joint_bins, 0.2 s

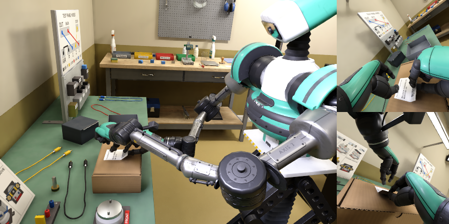R joints 30 32 -68 108 -53 -83 102, 520 -103 89, 78 -12 -61, 55 -33 77, 0, tips 16 41 124, 19 51 125, 7 45 63, -10 43 56, -22 42 51. L joints 64 19 -69 74 82 -34 -25, 580 -103 113, 18 -36 -92, -42 82 -40, 9, tips 15 -30 124, 15 -64 125, 6 -44 75, -10 -40 66, -21 -39 60. Torso joints 313. Base. Camera 512 679 570, -15 -91 -38, -99 14 6

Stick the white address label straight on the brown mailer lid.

127 128 127 127 127 128 129 0 128 128 128 128 128 128 128 128 128 128 128 128 128 128 128 127 123 126 125 124 131 131 24 128 128 128 128 128 128 128 128 128 128 128 128 128 128 128 128 128 128 128
